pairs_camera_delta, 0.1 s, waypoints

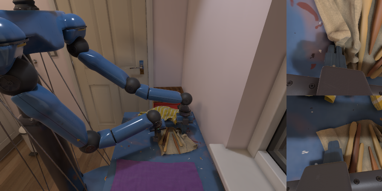R 99 220 945, 21 49 84, 97 -20 -12, 0. L 254 227 945, 5 93 37, -100 2 8, 2. Base. Camera 1504, -5 -87 -48

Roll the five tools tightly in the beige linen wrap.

R: position x=+1 y=+8 z=+6 rotation rx=+0.1 ry=+0.0 rz=+0.0 grip=+1 | L: position x=-2 y=-5 z=+4 rotation rx=+0.3 ry=-0.2 rz=+0.5 grip=+2 | base forward=+0 left=+0 turn_left=+0.0
